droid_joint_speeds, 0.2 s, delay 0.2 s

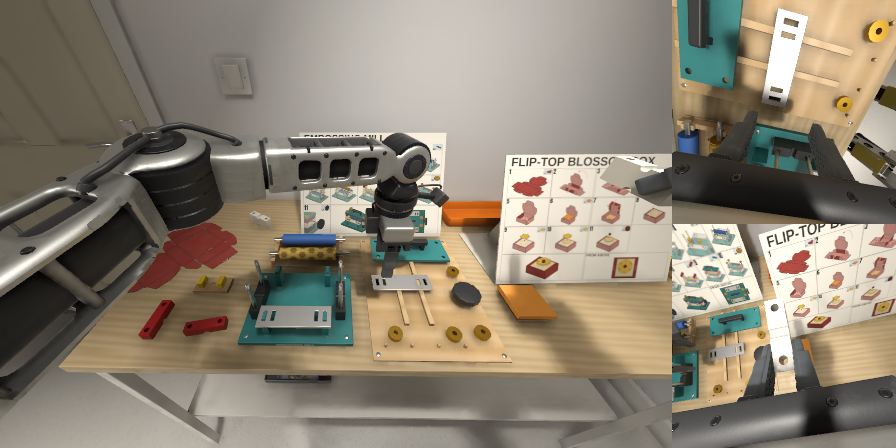R joints 123 95 -81 125 -88 92 30, 368 -395 316, 63 0 -78, 0 -100 0, 20. L joints 96 -6 -96 67 98 -86 -17, 447 -98 109, 0 0 -100, -100 0 0, 60. Torso joints 358. Base. Head 0 37. Camera 127 0 440, 80 0 -61, 0 -100 0

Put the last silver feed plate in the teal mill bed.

[0.00, 0.01, 0.00, 0.00, 0.00, 0.00, -0.01, 1.00, -0.23, -0.17, -0.09, -0.30, -0.13, 0.13, -0.12, 0.45, 0.000, 0.000, 0.000, 0.00, 0.00, 0.00]
